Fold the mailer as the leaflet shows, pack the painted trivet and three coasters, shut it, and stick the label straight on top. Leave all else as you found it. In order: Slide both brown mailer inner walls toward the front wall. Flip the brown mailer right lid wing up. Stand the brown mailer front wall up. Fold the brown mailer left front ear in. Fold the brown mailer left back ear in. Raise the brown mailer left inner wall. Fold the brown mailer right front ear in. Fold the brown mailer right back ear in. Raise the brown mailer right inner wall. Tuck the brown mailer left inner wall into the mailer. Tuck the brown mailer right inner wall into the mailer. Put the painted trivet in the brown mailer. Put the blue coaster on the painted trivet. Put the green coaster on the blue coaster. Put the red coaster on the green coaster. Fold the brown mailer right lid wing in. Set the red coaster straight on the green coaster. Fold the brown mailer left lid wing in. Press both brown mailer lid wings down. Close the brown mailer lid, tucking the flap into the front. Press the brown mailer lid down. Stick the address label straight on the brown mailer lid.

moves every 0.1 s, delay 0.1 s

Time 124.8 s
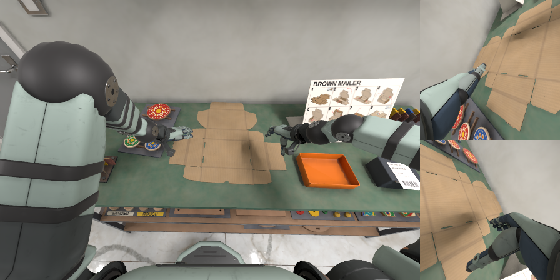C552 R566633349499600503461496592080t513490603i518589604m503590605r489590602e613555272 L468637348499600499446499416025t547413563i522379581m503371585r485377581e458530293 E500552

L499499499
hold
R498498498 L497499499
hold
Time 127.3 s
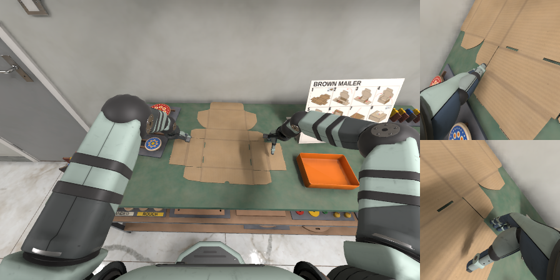C552 R574662367496598480513521597080t513490603i518589604m503590605r489590602e590568298 L464662364492595471478470407025t547413563i522379581m503371585r485377581e459557306 E500552

R499501499 L499501499
L499501499
R499501498 L499501499
hold
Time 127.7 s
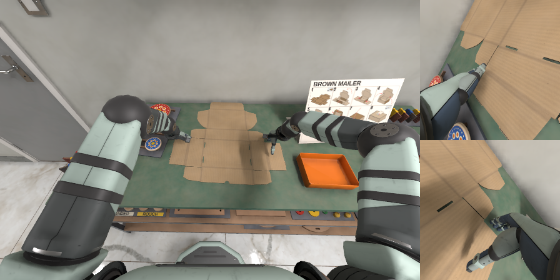C552 R574662367497598480513520597080t513490603i518589604m503589605r489590602e590569298 L464662364493595471478470407025t547413563i522379581m503371585r485377581e459558306 E500552

hold
hold
R497500492 L498500493
R493500481 L494501481
R489500471 L491500471
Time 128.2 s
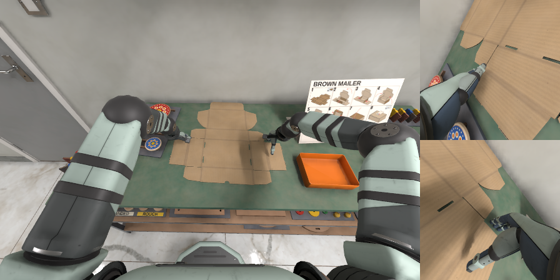C552 R574662366497598480513520597080t513490603i518589604m503590605r489590602e591568297 L464663363493595470478470407025t547413563i522379581m503371585r485377581e459557306 E500552

R487500466499499500500 L489500465m500501501
R486499463 L488500462500499500500m501500501
R486499461 L488500460m501501502
R485500461m501498501 L487500460m501501501
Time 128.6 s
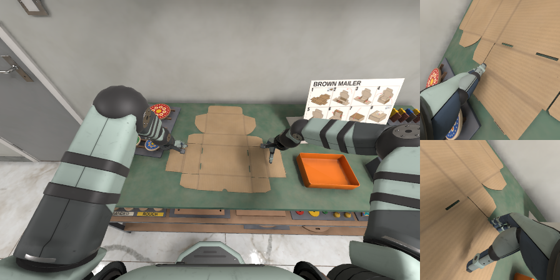C552 R569662354497598480512520597080t513490603i518589604m503591605r489590602e596565293 L460663350493595471478470407025t547413563i522379581m503371585r485377581e460550304 E500552

R485500461499499499500 L487501459m501500500
R485500461 L487501458m501500500
R485500461499499500500m500497501 L487501459499499499500m500501502
R485500463 L488501462m500501502
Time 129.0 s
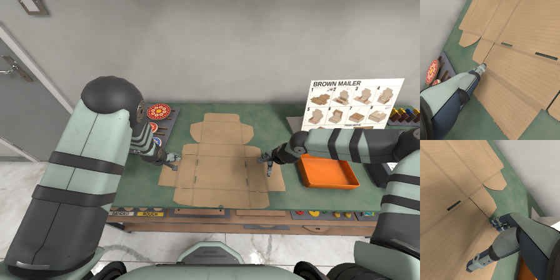C552 R563662338498598480512520597080t513490603i518589604m504591605r489590602e600563290 L455664333493595471479470407026t547413563i522379581m504369584r485377581e459545302 E500552

R486501464 L488500464
R488501468499499500500 L490501467m500502502
R489500471m501497500 L491501470m500502502
R492500479 L493501478m500503502
